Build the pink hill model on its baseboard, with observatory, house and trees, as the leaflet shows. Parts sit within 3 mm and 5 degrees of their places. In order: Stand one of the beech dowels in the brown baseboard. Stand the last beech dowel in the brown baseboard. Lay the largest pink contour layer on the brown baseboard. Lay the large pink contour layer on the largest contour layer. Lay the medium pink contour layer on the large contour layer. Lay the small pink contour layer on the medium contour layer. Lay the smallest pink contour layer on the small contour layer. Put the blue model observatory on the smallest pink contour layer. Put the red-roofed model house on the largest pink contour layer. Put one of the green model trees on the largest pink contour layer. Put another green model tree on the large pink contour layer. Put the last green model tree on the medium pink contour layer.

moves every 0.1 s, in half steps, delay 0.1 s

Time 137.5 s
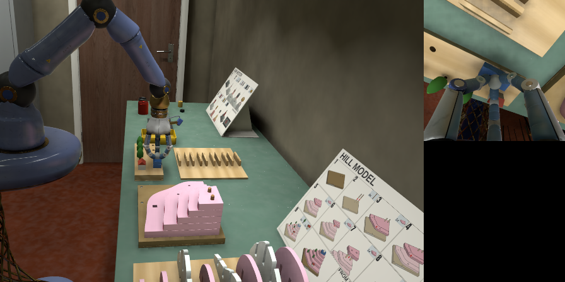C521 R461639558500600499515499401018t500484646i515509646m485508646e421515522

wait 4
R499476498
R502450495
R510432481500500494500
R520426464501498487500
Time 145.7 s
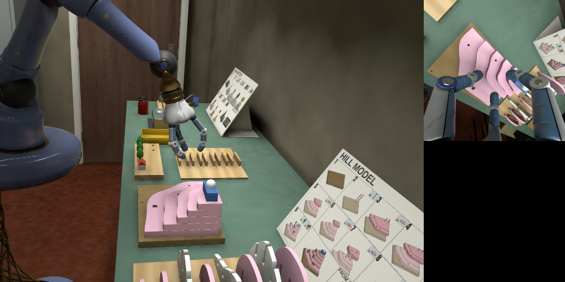C521 R489604499538593497547478415048t500468646i528516647m472516646e398500494

R433510590494470485500e448470542
R433516590494470491500
R433524585493468499500
R433530581492468507500
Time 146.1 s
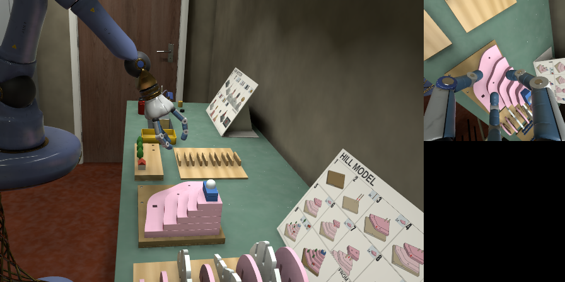C521 R475606517545589502563470429048t500468646i528516647m472516646e389495503

R436534577491468514500
R440538571491470521500
R443542566491472525500
R445544563491472527500
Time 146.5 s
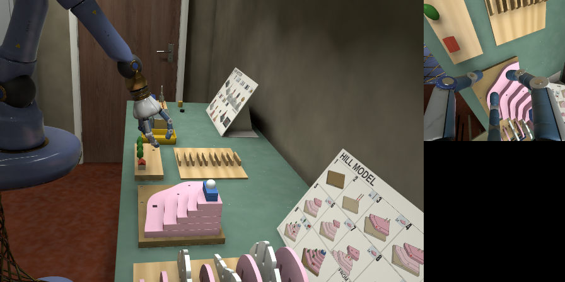C521 R462614533532595504580475446048t500468646i528516647m472516646e391496507

R447544560490472528500
R450544557491474525500e555526504
R453548554492476523500
R469550536496484517500
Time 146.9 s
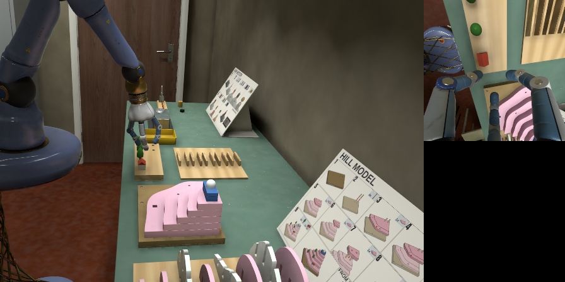C521 R451624545514599502593487465048t500468646i528516647m472516646e402501508

R486546519
R495528504499498503500
R497510499
hold
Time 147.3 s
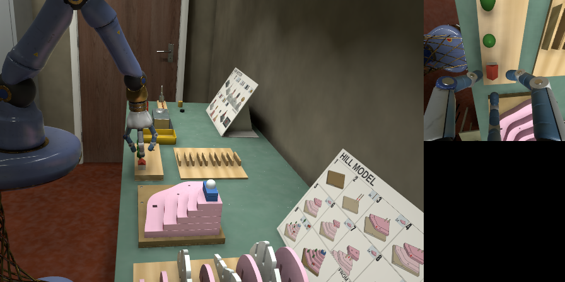C521 R449631547510599501594491468048t500468646i528516647m472516646e408504511

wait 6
R500500500
hold
hold
R502518499
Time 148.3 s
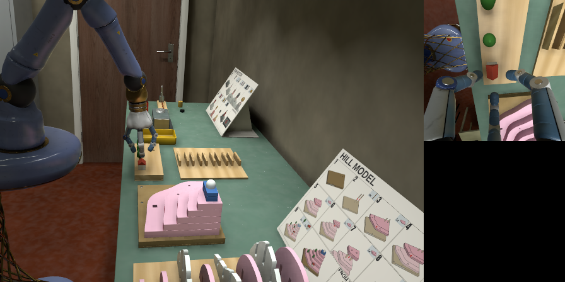C521 R449631547510599501594491468048t500468646i528516647m472516646e408504510

R502538499502500499500
R501548502
R500544500
R500540500
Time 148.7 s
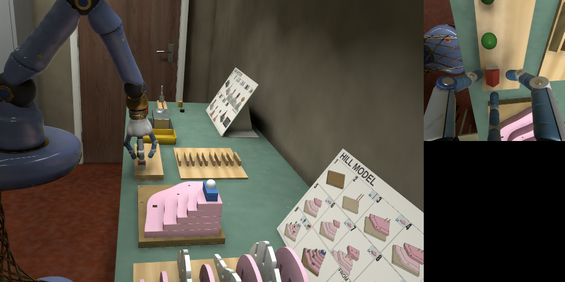C521 R449640547510599502594491468048t500468646i528516647m472516646e414508514

R500532500
R500518500
hold
R499500498
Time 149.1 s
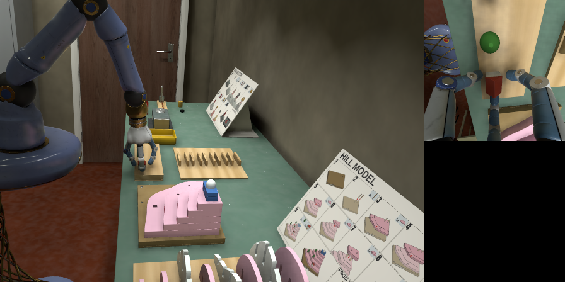C521 R449644547510599502594491468048t500468646i528516647m472516646e416510517

Rt500502500i497498500m502499500
Rt500505500i495497500m504498500
Rt500500501
Rt500499500i495497500m504498500
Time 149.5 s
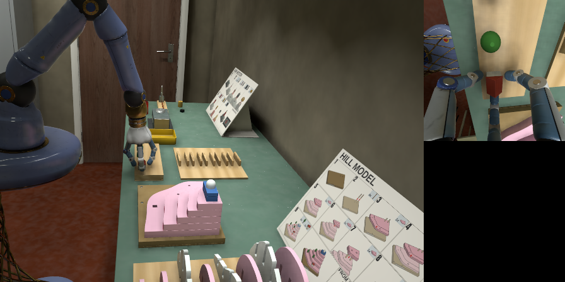C521 R449644547511599502594491468041t500471647i524514647m475515646e416510517

Ri495497500m504498500
Ri495497500m504498500
Ri495497500m504498500
Ri495497500m504497500
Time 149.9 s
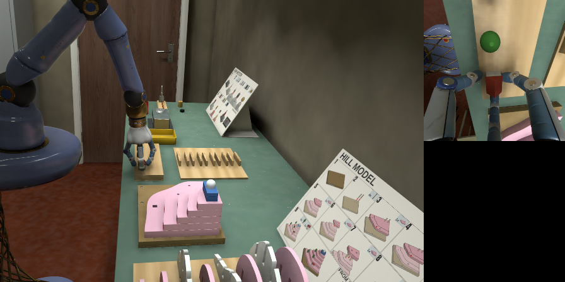C521 R449644547511599502594491468036t500468647i519511647m479512646e416510517

Ri495497500m504497500
Rt500501500i499499499m500499500
Rt500504499i495497497m504498498
Rt500508498i490494495m509495496
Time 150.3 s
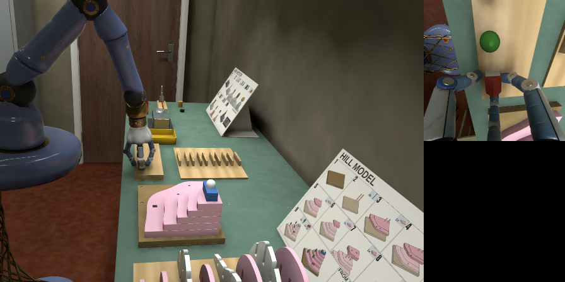C521 R449644547511599502594491468032t500469647i517510647m481511647e416510517

Rt500511496i486492492m513492493
hold
Rm512494494
Ri488493494
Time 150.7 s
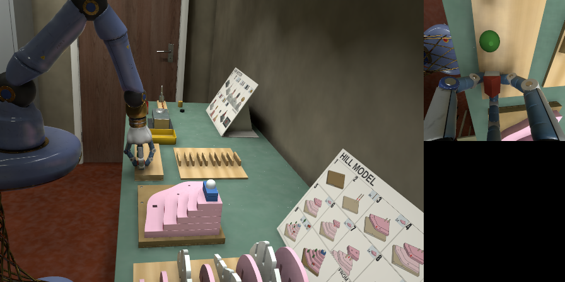C521 R449644547511599502594491468026t500474645i514509645m483509645e416510517

Rt500506498
Ri489492494m512495495
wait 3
Rm512496495
hold
hold
R501498502501500508500
R503494501502500514500
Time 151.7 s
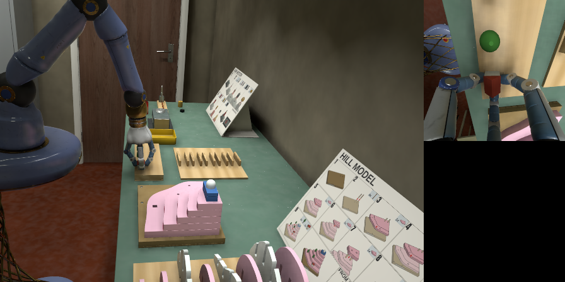C521 R449644547509600502594492468026t500474645i514509646m483509645e417511515

R504484500502500514500
R503472501500500511500
R502460499e488490470
R503450490e474478472
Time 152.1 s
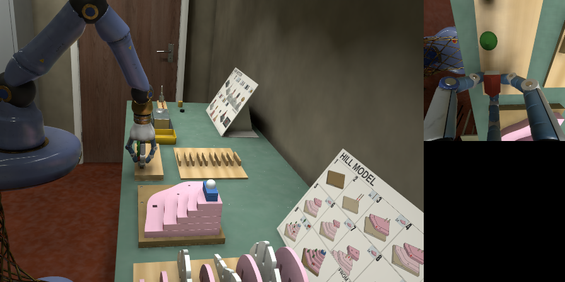C521 R450639547501600502595500468023t500473645i513509645m487508644e417511508

R508446460501500491500t500508497i490491494m506498497e451464470
R511450431501500482500e433454469
R514456410501500476500i493491495m503498498e423454470
R518462405500500474500e426460476
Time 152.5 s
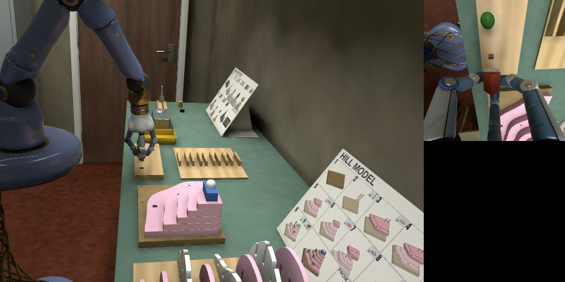C521 R452628535512599503594489468021t500473645i512508645m488508643e404502502

R521468401499500477500e436472474
R525474402500500483500
R530484402i494489495m503499499
R534492402
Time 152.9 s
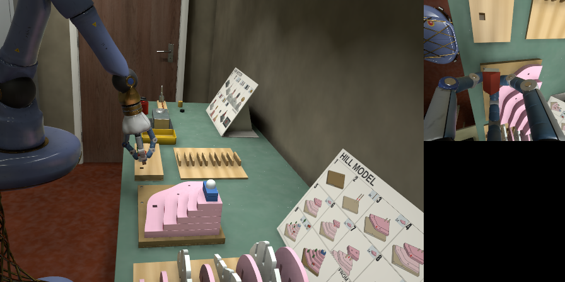C521 R457623514525597503592478468022t500473645i512508645m488507643e394498495

R539502404499502507500
R541508410500502515500
R544514411499500520500
R545518413498500522500i494488494e543554431
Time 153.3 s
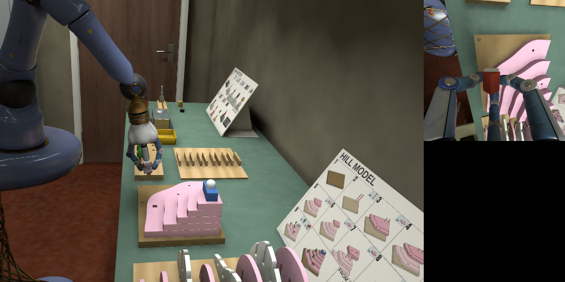C521 R465624494516599504593486467022t500473645i512508645m487507644e398505480

R543524418498500522500e549560439
R537530431497500520500t500510496m502499499e549558455
R523538456
R510540483498502505500i494488494m501499500
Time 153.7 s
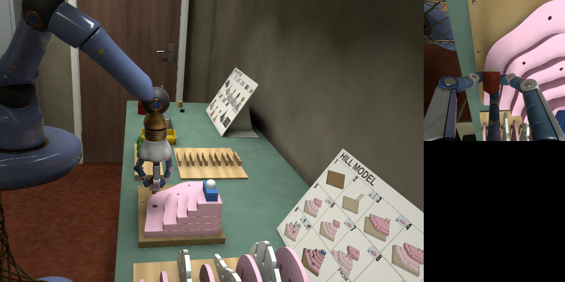C521 R472631480502600504595500468022t500473645i513508645m488507643e408517469

R501526497
Rt500508497i495489496m499501501
Rt500506498i497492497m497502501
Rt500507498
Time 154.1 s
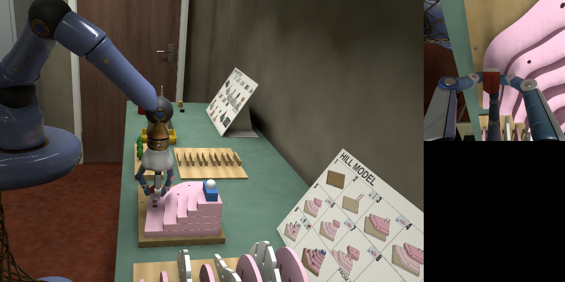C521 R472634480501600503594500467023t500473645i513508645m486507644e410519469

Rt500505498i498495498m501500499
Rt500503499i499496499m501500499
hold
hold
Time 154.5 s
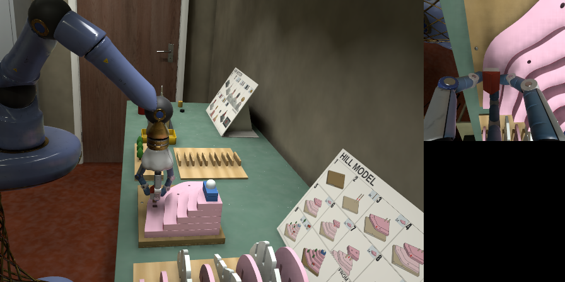C521 R472634480501600503594500467024t500472646i514508645m486508644e410519469

R501500497502498499500t500504499
R503502492504496499500t500505498i498495498m501499500
R504504490508494499500
R503506490508494499500
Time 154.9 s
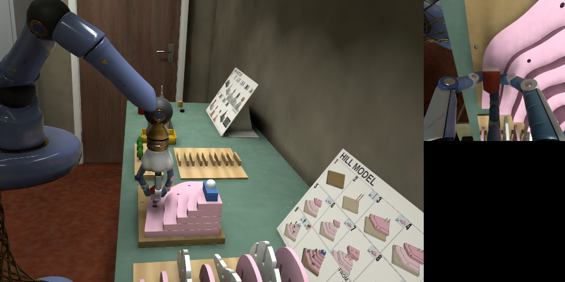C521 R473634478502600506595500469023t500472645i514508645m487507644e409520467

R500506496
R499508498502500499500
R500508500
R500510500501500497500
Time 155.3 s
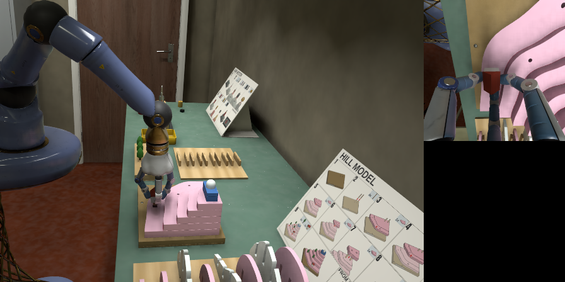C521 R473636478502600508596501470023t500472645i514508645m487507644e409522465

R500508500
R498508501500500496500
R497508499501500493500
R497508499501500493500
